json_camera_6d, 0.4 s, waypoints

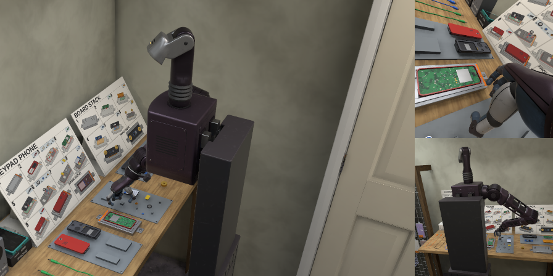R -328 252 1783, -2 92 40, -94 13 -33, 36, tips 12 6 94, 13 73 95, 5 36 63, -9 34 55, -18 33 50. Base. Camera 2077, 9 -84 -53
{"arm": {"position": [-0.328, 0.252, 1.783], "rotation": [0.354, 0.383, -0.853, -0.935, 0.127, -0.331], "gripper": 0.036, "thumb": [0.012, 0.006, 0.094], "index": [0.013, 0.073, 0.095], "middle": [0.005, 0.036, 0.063], "ring": [-0.009, 0.034, 0.055], "little": [-0.018, 0.033, 0.050]}, "base": [0.000, 0.000, 0.000]}

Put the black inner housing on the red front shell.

{"arm": {"position": [-0.390, 0.279, 1.727], "rotation": [0.721, 0.239, -0.650, -0.689, 0.340, -0.640], "gripper": 0.036, "thumb": [0.012, 0.006, 0.094], "index": [0.013, 0.073, 0.096], "middle": [0.005, 0.036, 0.062], "ring": [-0.009, 0.034, 0.055], "little": [-0.017, 0.033, 0.049]}, "base": [0.000, 0.000, 0.000]}
